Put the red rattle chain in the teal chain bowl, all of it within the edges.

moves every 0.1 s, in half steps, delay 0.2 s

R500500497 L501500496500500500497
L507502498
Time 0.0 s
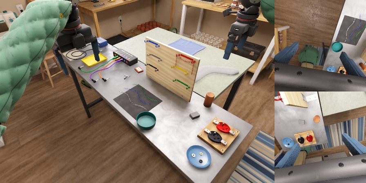C542 R595590407500600500575500566110e694591352 L446578374500600500575500566110e419571259

L516504502501500498490e518492516
L533510510508500493500e514484508
L551512516514500485491e509482502
L563516520519500479500e503498502
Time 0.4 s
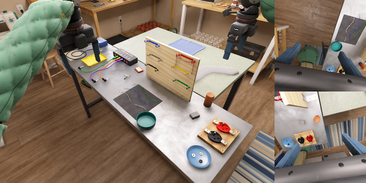C542 R595591407500600500575500566110e694591352 L450580375502600502575497566100e420569258

R499498494 L570518524522500474491e497526508
L572520525524500473500
L572520528525500471492
L573520526525500471500
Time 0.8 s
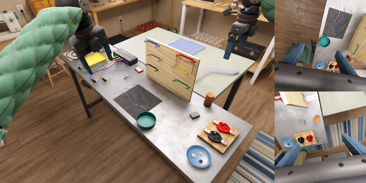C542 R595590407500600500575500566110e694591352 L465583381519597517573474563082e418573258

L575520524525500471491
L576520526525500471500
L575520527526500472491
L574520529526500472500
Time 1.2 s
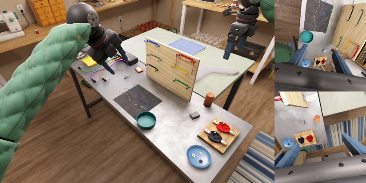C542 R595590407500600500575500566110e694591352 L481588388538586533565449557065e415586259

R500500497 L572520528524500473491
L572520528524500473500
L575522527525500471492
L573520526525500471500
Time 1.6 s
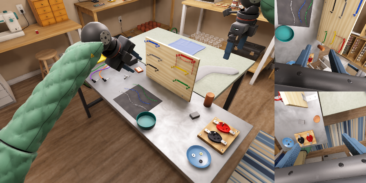C542 R595590407500600500575500566110e694591352 L497592395554569547552428546047e416601262

L572520528525500474494
L572522530525500474500
L571522529525500471500
L574524529525500471500e545586530
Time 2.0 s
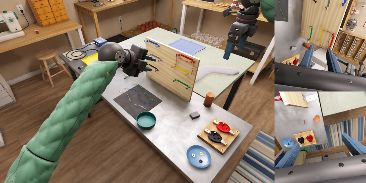C542 R595590407500600500575500566110e694591352 L513596402566548558536412531033e420617266

L570524531525500474500
L570524531525500474500
L568524532524500473500
L563524533522500474500
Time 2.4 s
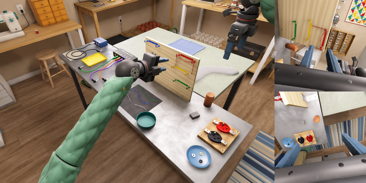C542 R595590407500600500575500566110e694591352 L531602410574519564514402512033e430636271

L557526534520500477500
L542520527514498485500
L529514518
L512506507
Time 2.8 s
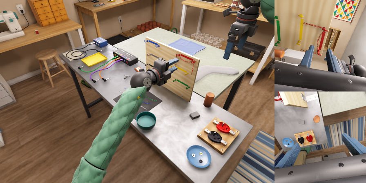C542 R595590407500600500575500566110e694591352 L542607417575501566501400500033e445653276

L504502501501500498500
R498500496
hold
hold
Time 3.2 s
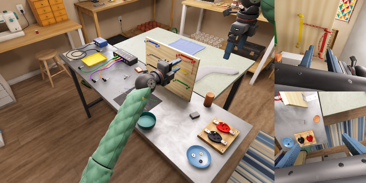C542 R595590407500600500575500566110e694591352 L543608418575500566500400500033e447655277

L501500496
hold
R501500496 L500498493
hold
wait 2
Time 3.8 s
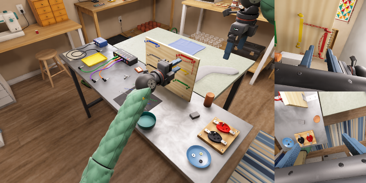C542 R595590407500600500575500566110e694591352 L543607418575500566500400500033e447654277

L503500500
L509502505500500500496
L520502513
L529502522500500500496
L532502524
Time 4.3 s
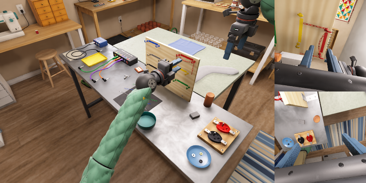C542 R595590407500600500575500566110e694591352 L544608419575500566500400500029e449654279

L529502522
L519500515
R498498496 L512498507500500500500
L506498502
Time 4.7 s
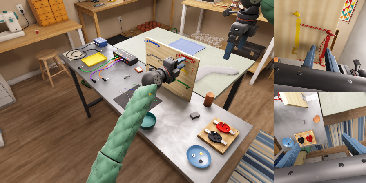C542 R595591407500600500575500566110e694591352 L551608425575500566500400500026e456653283

hold
hold
L499500494500500500475
hold
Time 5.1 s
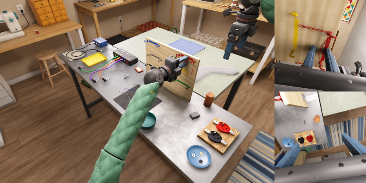C542 R595590407500600500575500566110e693591352 L552608426576500566500400500026e457652284

L500500497
hold
hold
hold
hold
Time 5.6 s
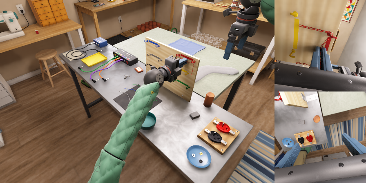C542 R595590407500600500575500566110e694591352 L552608426576500566500400500004e457652284

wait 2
L501490496
L499478494
L499462494
L498446496499500502500
L498434496496500505500
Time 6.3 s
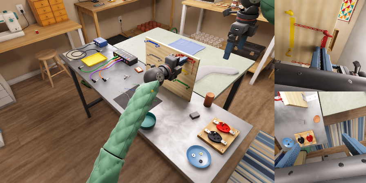C542 R595590407500600500575500566110e693591352 L552604426576500566500400500004e456649285

L498426493494500508500
L498424493491500511500
L496428492488500516500
L490432487483500519500
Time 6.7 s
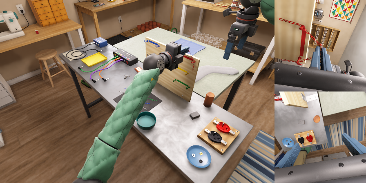C542 R595590407500600500575500566110e694591352 L552588426575507565505400505004e453633287

L480434480479498524500
L469444468476500527500
L459456458476500527500
L448470453475500529500
